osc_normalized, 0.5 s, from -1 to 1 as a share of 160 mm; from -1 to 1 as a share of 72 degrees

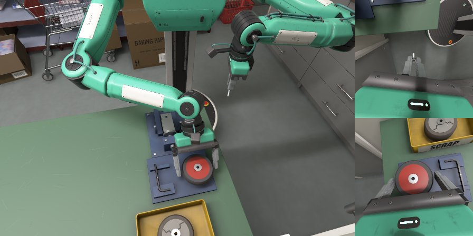R 714 8 44, 57 10 -82, 17 -98 0, 110. L 463 143 157, -1 0 -100, -100 9 1, 12. Base. Camera 982 -71 673, -60 3 -80, 5 100 1

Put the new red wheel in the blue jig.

[0.007, 0.001, -0.006, 0.000, 0.000, 0.000, -0.27, 0.000, 0.000, 0.000, 0.000, 0.000, 0.000, 1.00, 0.000, 0.000, 0.000]
